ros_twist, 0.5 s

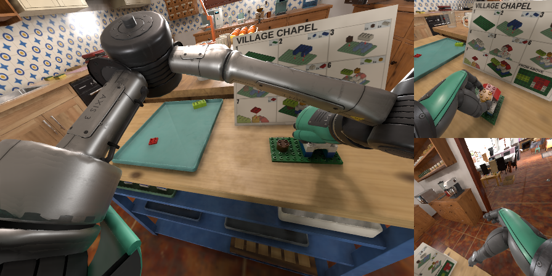R 467 -318 424, 72 43 -54, 50 -86 -1, 96, tips 15 -12 123, 21 106 124, 4 106 125, -13 107 122, -28 104 102. L 573 42 81, 56 -18 -81, -32 -95 -1, 14, tips 18 -27 124, 15 -67 125, 6 -45 62, -10 -43 56, -22 -42 51. Base. Head 38 25. Camera 212 56 346, 54 56 -63, 58 -79 -19

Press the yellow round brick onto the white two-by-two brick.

right_twist: {linear: {x: 0.000, y: 0.000, z: 0.000}, angular: {x: 0.00, y: 0.00, z: 0.00}}
right_gripper: {position: 0.096}
right_thumb: {thumb_x: 0.000, thumb_y: 0.000, thumb_z: 0.000}
right_index: {index_x: 0.000, index_y: 0.000, index_z: 0.000}
right_middle: {middle_x: 0.000, middle_y: 0.000, middle_z: 0.000}
right_ring: {ring_x: 0.000, ring_y: 0.000, ring_z: 0.000}
right_little: {little_x: 0.000, little_y: 0.000, little_z: 0.000}
left_twist: {linear: {x: 0.000, y: -0.001, z: -0.014}, angular: {x: 0.00, y: 0.00, z: 0.00}}
left_gripper: {position: 0.000}
left_thumb: {thumb_x: 0.000, thumb_y: 0.000, thumb_z: 0.000}
left_index: {index_x: 0.000, index_y: 0.000, index_z: 0.000}
left_middle: {middle_x: 0.000, middle_y: 0.000, middle_z: 0.000}
left_ring: {ring_x: 0.000, ring_y: 0.000, ring_z: 0.000}
left_little: {little_x: 0.000, little_y: 0.000, little_z: 0.000}
cmd_vel: {linear: {x: 0.000, y: 0.000}, angular: {z: 0.000}}
head: {pan: 0.00, tilt: 0.00}
